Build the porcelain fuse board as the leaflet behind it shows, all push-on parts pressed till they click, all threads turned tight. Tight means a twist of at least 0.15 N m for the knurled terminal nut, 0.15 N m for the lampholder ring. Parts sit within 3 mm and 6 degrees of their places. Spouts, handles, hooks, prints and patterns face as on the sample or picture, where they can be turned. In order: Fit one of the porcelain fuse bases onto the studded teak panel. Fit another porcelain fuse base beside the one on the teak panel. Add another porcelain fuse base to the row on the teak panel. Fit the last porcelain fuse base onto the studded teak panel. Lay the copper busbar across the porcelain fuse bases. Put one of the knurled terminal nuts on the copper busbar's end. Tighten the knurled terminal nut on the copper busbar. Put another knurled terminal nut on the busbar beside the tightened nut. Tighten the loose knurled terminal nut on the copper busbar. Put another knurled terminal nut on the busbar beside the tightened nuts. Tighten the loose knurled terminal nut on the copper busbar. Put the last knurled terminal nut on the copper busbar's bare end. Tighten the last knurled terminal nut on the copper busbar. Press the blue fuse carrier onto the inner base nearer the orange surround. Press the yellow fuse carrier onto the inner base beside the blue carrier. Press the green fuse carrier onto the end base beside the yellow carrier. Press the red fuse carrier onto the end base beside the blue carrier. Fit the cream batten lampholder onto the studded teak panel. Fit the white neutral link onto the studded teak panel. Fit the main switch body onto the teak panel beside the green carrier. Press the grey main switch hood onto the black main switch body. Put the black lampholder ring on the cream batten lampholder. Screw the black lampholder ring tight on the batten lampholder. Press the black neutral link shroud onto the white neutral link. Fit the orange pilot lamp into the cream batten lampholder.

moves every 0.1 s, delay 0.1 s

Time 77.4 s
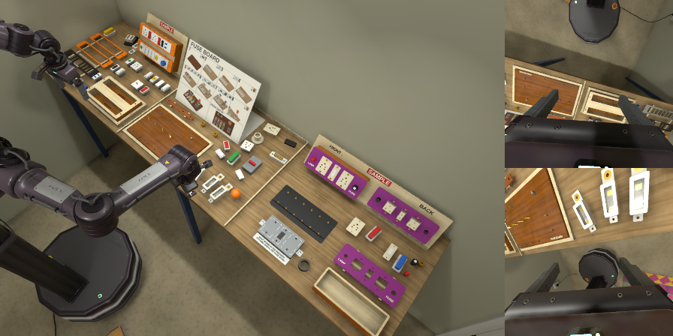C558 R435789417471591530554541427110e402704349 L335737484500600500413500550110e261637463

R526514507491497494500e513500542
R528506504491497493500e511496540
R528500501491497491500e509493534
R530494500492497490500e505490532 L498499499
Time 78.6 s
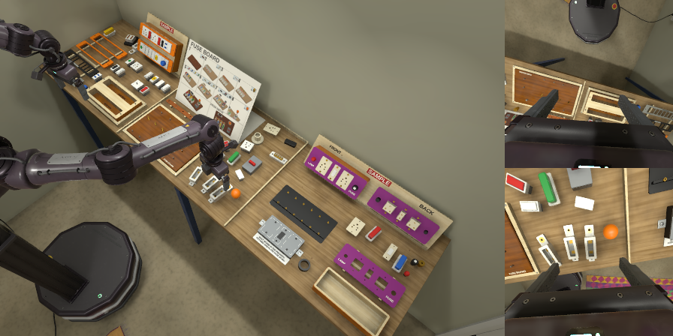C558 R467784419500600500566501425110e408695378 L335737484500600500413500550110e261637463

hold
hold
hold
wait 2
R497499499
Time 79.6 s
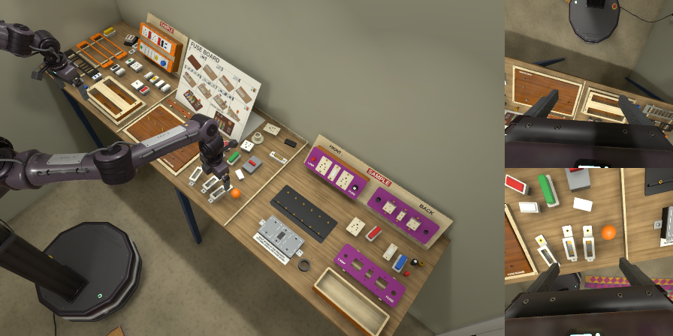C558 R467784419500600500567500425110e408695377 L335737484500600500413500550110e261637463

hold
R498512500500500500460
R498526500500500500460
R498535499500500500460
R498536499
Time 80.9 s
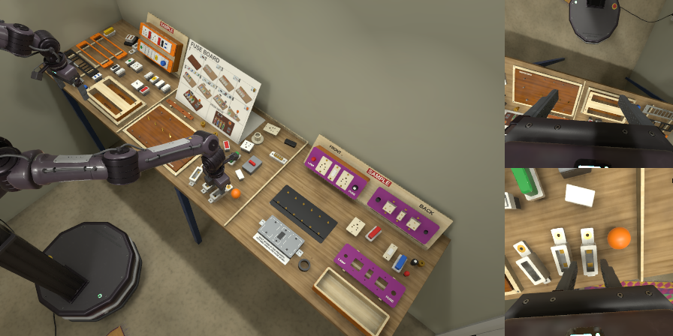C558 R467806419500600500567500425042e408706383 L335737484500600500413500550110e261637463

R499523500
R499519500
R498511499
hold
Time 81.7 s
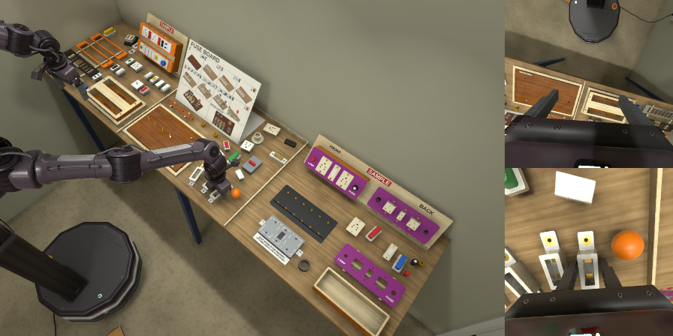C558 R468815419500600500567500425042e407711387 L335737484500600500413500550110e260637463

hold
R498498498500500500461
hold
hold
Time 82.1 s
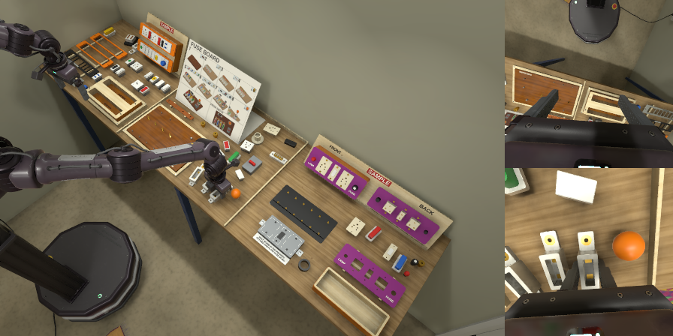C558 R468815419500600500567500426031e407711387 L335737484500600500413500550110e261637463

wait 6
R498497500
hold
hold
hold
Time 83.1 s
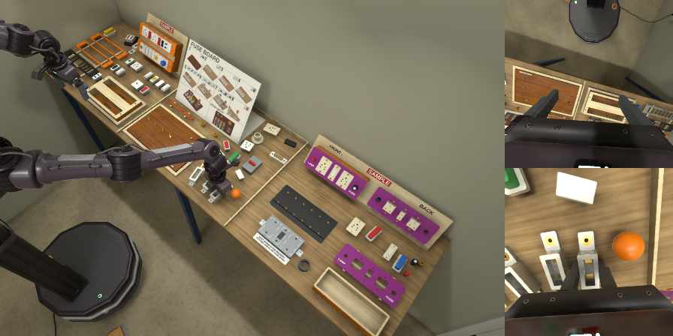C558 R468815419500600500567500426031e407711387 L335737484500600500413500550110e260637463

R498487499
R498475499
R497469499
R495467501
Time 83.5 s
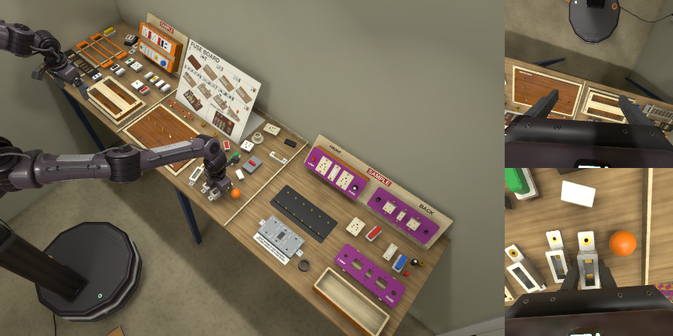C558 R468807419500600500567500426031e408706384 L335737484500600500413500550110e260637463

R486466510
R475468520500499500500
R463479531e501487496
R454491539500498500500e500492504
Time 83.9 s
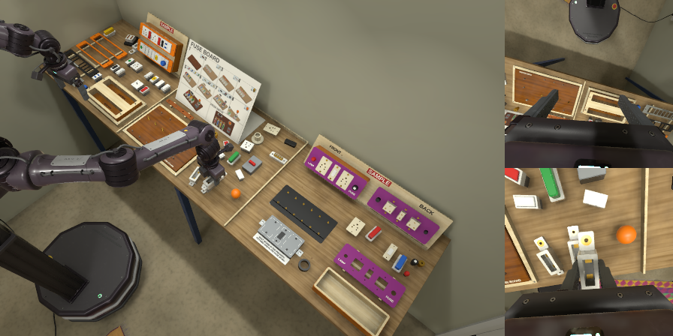C558 R458795427500600500568500426031e408699378 L335737484500600500413500550110e261637463

R451498543e499497513
R451500543500498500500
R452499543500498500500
R451499542500498500500
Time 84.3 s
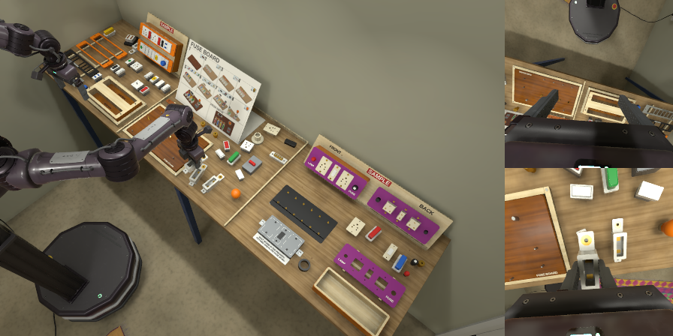C558 R438795447501600500570499429031e408699384 L335737484500600500413500550110e261637463

R451498542
R451498542501498500500e493498534
R451499542
R452498543500498500500
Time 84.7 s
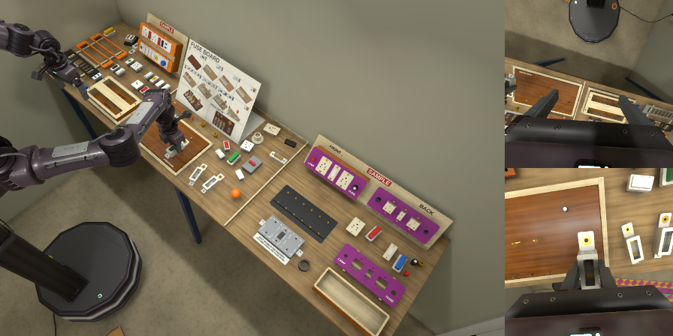C558 R417795466501600500572500430031e406698397 L335737484500600500413500550110e261637463

R452498543500498501500
R452500542500498501500
R457505537500498500500
R464510530e480507536
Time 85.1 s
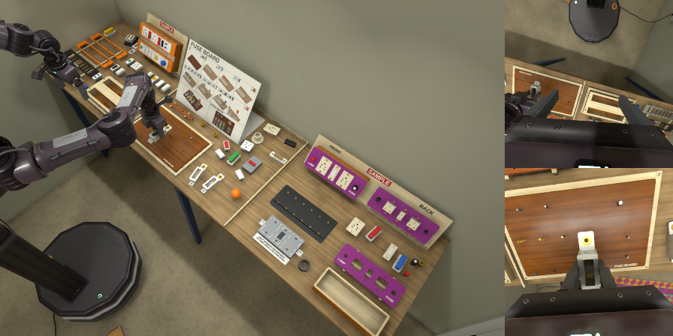C558 R397796484500600499574499432031e398701415 L335737484500600500413500550110e261637463

R477516518501499500500e486508525
R490520507
R497513500
R499503499
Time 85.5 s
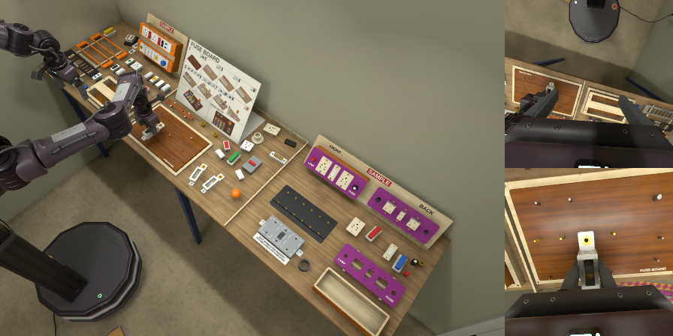C558 R391803489500600500574500433031e394704421 L335737484500600500413500550110e261637463

hold
hold
hold
hold
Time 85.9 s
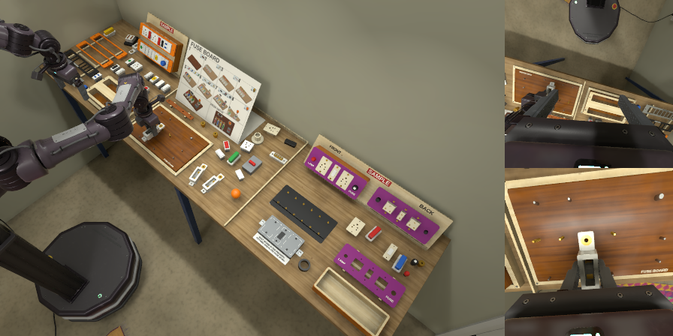C558 R391803489500600500574500433031e395704421 L335737484500600500413500550110e261637463

R499499500
R500500500
hold
hold
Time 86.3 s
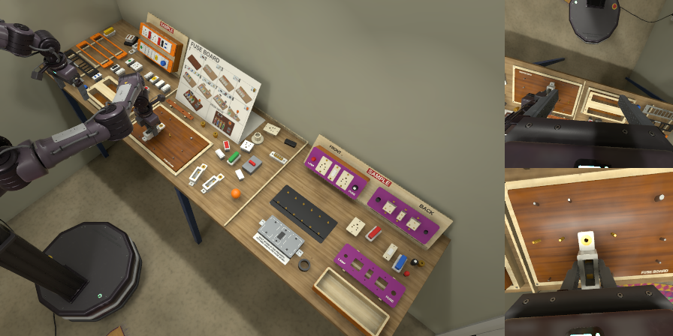C558 R392803489500600500574500433031e394705421 L335737484500600500413500550110e261637463

R498498499
hold
R499499499
R500500499
R500502499
R499505499
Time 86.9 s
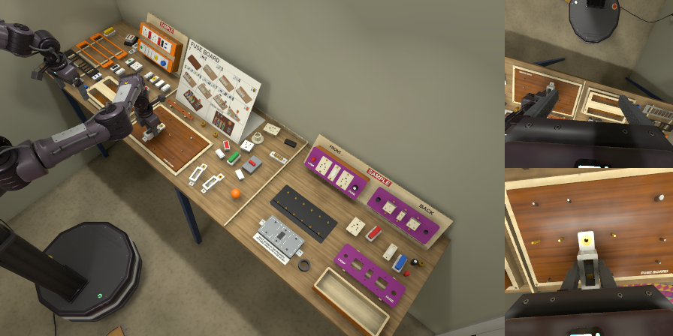C558 R392804489500600500574500433031e394705421 L335737484500600500413500550110e261637463

R498505499
hold
hold
R499499499
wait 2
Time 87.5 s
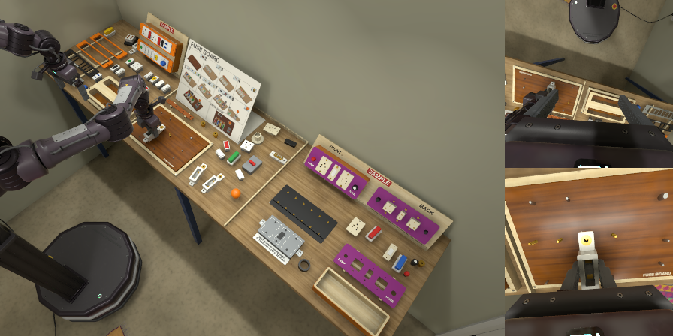C558 R392806489500600500574500433031e394706421 L335737484500600500413500550110e261637463

hold
R499500500
R498502500
R498503499
R499503499
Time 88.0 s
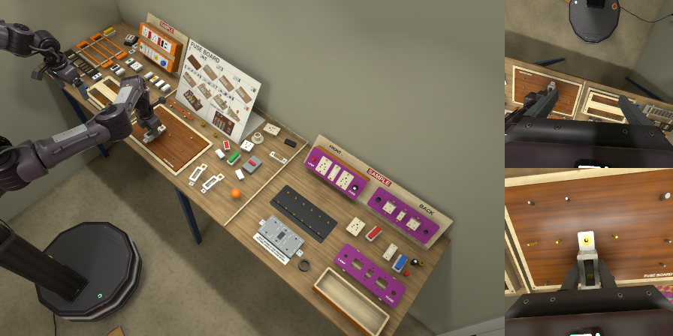C558 R392807489500600500574500433031e394707421 L335737484500600500413500550110e261637463

R499503499
R498504499
R498504499
R498504499
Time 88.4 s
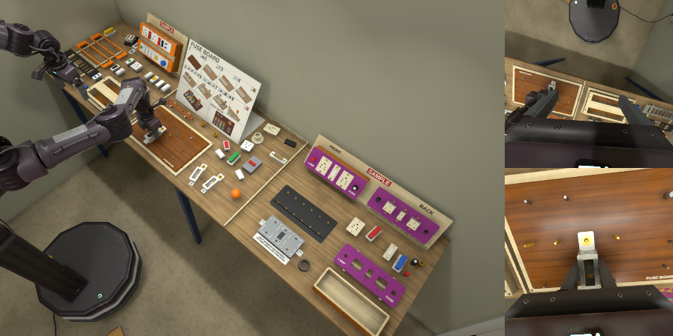C558 R392809489500600500574500433031e393708422 L335737484500600500413500550110e261637463

R499503499
R499503499
hold
hold
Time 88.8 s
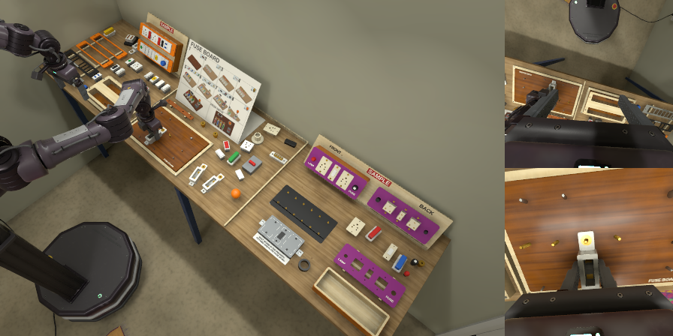C558 R392811489500600500574500433031e393709422 L335737484500600500413500550110e261637463

hold
hold
R498499499500500499510
R498498499500500499506
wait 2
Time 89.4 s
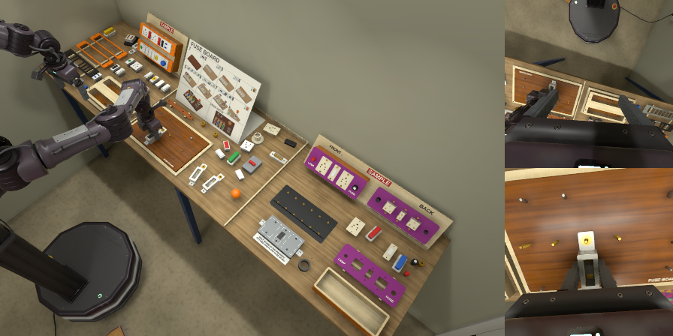C558 R392811489501600500574499433031e393709422 L335737484500600500413500550110e261637463

hold
hold
R499499500
hold
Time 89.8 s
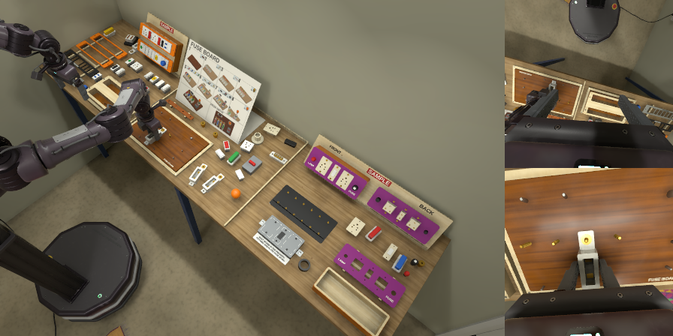C558 R392810489501600500574499433037e393709422 L335737484500600500413500550110e261637463

hold
hold
R499486499
R500472497500500501500
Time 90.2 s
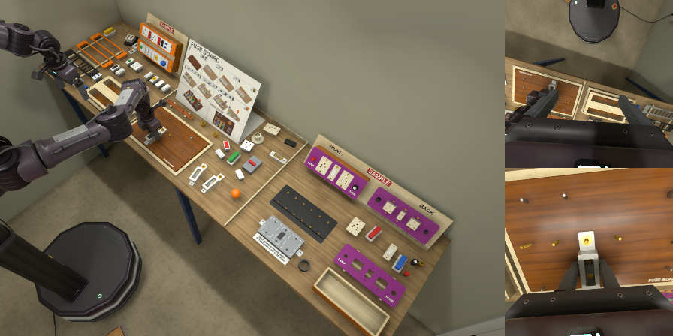C558 R392808489501600500574499433037e393708422 L335737484500600500413500550110e261637463

R510466489
R522468479e514481479 Le503501501
R535480468e517485472
R543493460500501500504
